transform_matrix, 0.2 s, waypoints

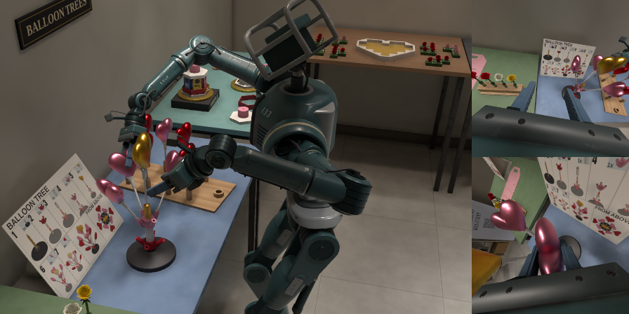R 560 40 306, 19 66 -73, 54 -69 -49, 38. L 401 426 482, 72 -32 -62, -40 -91 0, 57. Base. Camera 239 1537 1217, -2 -86 -51, -100 1 1
right matrix: 0.822 0.539 0.185 0.560 0.301 -0.687 0.662 0.040 0.484 -0.488 -0.727 0.306; gripper: 0.038
left matrix: 0.568 -0.404 0.717 0.401 -0.251 -0.915 -0.317 0.426 0.784 0.001 -0.621 0.482; gripper: 0.057
base: 0.000 0.000 0.000

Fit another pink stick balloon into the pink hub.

right matrix: 0.822 0.539 0.185 0.560 0.300 -0.686 0.663 0.041 0.484 -0.489 -0.725 0.305; gripper: 0.037
